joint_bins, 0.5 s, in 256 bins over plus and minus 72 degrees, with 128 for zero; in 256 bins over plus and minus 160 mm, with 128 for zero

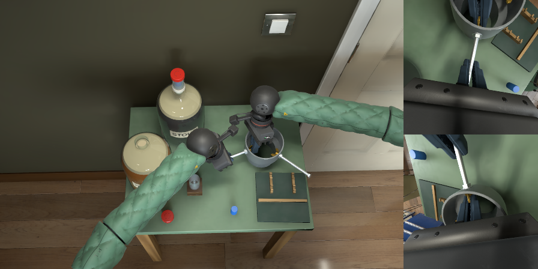R joints 89 16 -95 79 -71 86 143, 807 99 82, -30 12 -94, 94 17 -28, 3. L joints 81 53 -85 105 -83 65 -30, 790 190 85, 9 -44 -89, -98 -19 0, 8. Torso joints 552. Base. Camera 299 372 1297, 44 -8 -90, -19 -98 0

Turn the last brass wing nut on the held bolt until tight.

124 120 129 107 147 151 123 0 128 128 128 128 128 128 128 0 128 128 128 128
